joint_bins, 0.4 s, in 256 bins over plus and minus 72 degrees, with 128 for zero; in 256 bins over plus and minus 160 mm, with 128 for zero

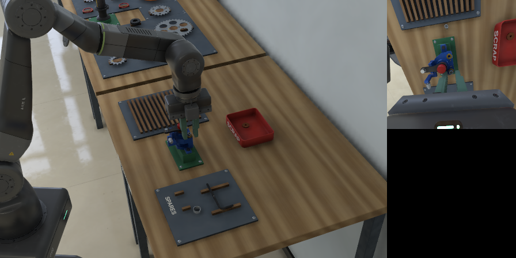R joints -28 31 81 0 68 97, 527 171 84, 0 0 -100, 93 36 0, 19. Torso joints 369. Base. Camera 662 -853 941, -9 77 -63, 100 8 -5

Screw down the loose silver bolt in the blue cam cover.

128 129 126 128 129 50 34 128 128 128 128
